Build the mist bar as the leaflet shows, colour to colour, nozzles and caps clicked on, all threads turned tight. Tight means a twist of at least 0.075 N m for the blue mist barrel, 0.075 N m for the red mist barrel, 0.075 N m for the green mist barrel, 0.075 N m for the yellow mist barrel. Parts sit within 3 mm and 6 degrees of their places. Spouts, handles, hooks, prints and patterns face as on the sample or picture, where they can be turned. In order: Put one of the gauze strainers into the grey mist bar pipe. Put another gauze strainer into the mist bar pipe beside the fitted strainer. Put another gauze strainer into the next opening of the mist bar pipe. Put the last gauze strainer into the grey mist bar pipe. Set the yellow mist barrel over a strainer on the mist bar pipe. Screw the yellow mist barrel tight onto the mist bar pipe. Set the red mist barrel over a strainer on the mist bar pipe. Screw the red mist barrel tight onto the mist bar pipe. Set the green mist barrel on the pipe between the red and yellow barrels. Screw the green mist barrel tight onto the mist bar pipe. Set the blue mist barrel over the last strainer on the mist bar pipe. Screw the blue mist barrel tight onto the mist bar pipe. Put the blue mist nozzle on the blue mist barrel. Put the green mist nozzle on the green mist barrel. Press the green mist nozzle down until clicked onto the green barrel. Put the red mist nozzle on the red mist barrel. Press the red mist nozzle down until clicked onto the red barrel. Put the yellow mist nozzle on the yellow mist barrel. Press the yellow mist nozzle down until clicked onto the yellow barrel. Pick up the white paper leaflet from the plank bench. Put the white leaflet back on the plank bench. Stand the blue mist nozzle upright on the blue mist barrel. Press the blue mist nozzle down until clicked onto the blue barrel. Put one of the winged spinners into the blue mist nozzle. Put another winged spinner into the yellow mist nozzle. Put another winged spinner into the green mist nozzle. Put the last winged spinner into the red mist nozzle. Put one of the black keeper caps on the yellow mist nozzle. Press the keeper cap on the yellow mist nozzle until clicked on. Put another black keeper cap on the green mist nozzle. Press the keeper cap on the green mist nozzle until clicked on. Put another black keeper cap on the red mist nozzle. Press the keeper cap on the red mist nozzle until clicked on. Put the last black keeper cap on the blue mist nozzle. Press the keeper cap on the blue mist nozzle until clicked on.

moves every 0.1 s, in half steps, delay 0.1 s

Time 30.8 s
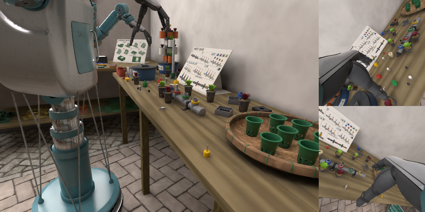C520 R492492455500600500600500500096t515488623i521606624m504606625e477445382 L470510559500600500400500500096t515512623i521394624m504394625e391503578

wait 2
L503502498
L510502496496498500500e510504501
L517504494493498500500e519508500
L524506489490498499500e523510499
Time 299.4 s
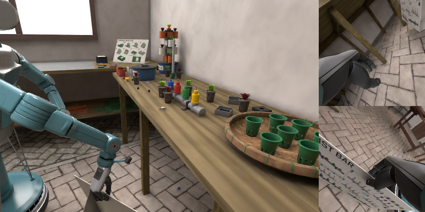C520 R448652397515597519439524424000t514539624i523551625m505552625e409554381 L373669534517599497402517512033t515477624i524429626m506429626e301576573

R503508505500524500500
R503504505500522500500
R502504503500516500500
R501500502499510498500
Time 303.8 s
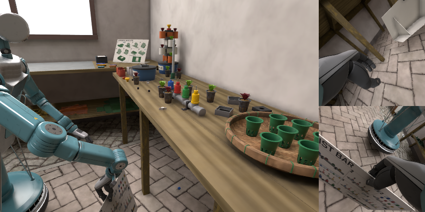C520 R444674415521597493407522528000t515539624i523551625m507552624e407581388 L373681534517599497402517512033t515477624i524429626m506429626e285598562

R497506525500538500500m498490495
R499506524502538499500
R499506524503538501500
R499506524501538502500
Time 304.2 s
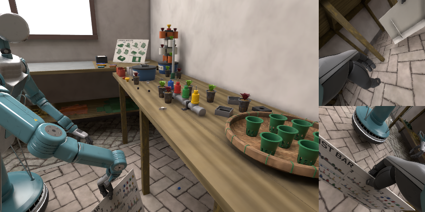C520 R443676420518598488419522554000t515539624i523551625m506552625e406583389 L373681534517599497402517512033t515477624i524429626m506429626e285598562

R499504524501536502500
R501502523501536502500
R502502525501538502500
R502502525503538501500
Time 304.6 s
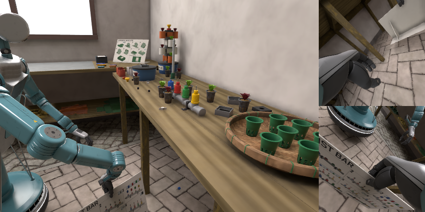C520 R443677426513598484437520575000t514539624i523551625m506552625e405584389 L373681534517599497402517512033t515477624i524429626m506429626e285598562

R504502526503536501500
R509500525504538502500
R510500527506538501500
R510500527506538501500
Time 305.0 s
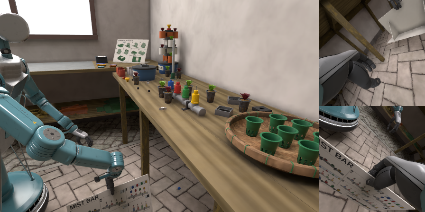C520 R444678431507599484460517590000t514539624i523551625m506552625e404586389 L373681534517599497402517512033t515477624i524429626m506429626e285598562

R512500526506538501500
R512500526507536503500
R511500524507534500500t503524489m499489494
R510500522507532500500
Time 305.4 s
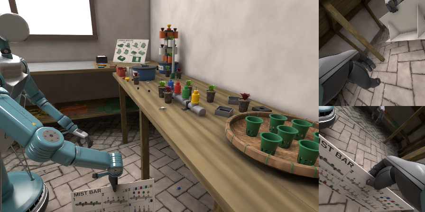C520 R446678437501599488486513598000t514539624i523551625m506552625e403587389 L373681534517599497402517512033t515477624i524429626m506429626e285598562

R510500520507530500500
R509500518509528499500
R507500515509524499500
R506500510507520500500
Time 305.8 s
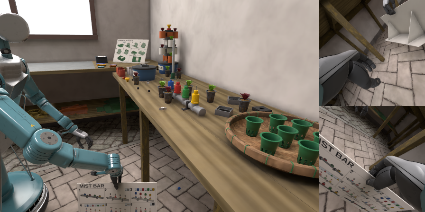C520 R448679441499600493507507600000t514539624i523551625m506552625e402588387 L373681534517599497402517512033t515477624i524429626m506429626e285598562

R504500507504512500500
hold
hold
R502498499502506499500
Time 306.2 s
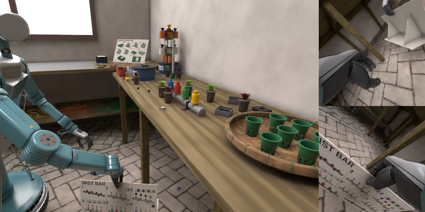C520 R449679442499600495512505599000t514539624i523551625m506552625e401589387 L373681534517599497402517512033t515477624i524429626m506429626e285598562

R505498497506514498500t504530484i496485493m499485491
R508498495511520498500t505532483i496484492m499484490
R508500495512524497500
R508500495514526496500
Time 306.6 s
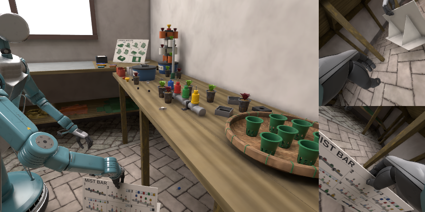C520 R450679441500600502526498597000t514540623i521551625m505552625e399590384 L373681534517599497402517512033t515477624i524429626m506429626e285598562

R511500491514528496500
R512502492513528494500
R513504494511528495500
R515504493511530495500
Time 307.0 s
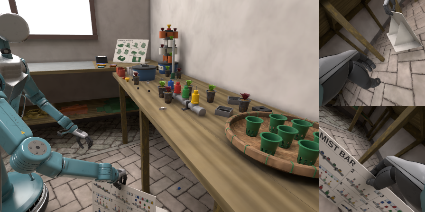C520 R452680440504599510543489590000t514540623i521552625m505552625e396592381 L373681534517599497402517512033t515477624i524429626m506429626e285598562

R515504493512532492500
R515504493511532491500
R515504493507532493500
R515504498506532494500
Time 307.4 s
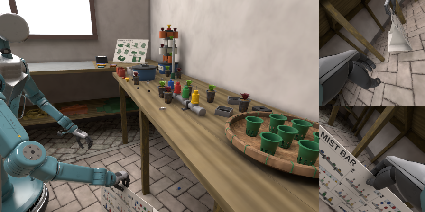C520 R456681439512598516562480576000t514541623i521552625m505552625e392594379 L373681534517599497402517512033t515477624i524429626m506429626e285598562

R513504499506532494500
R514504496506534494500t504530484i498481491
R515504493504536495500
R514504496502536496500
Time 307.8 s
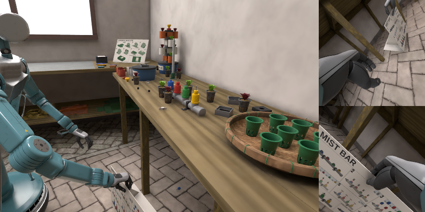C520 R460683438521597515580474555000t514540623i522552625m505552625e398590381 L373681534517599497402517512033t515477624i524429626m506429626e285598562

R515506498501536497500e510502527
R515506498500538496500e507506529
R514506500500538496500
R512506500501536497500
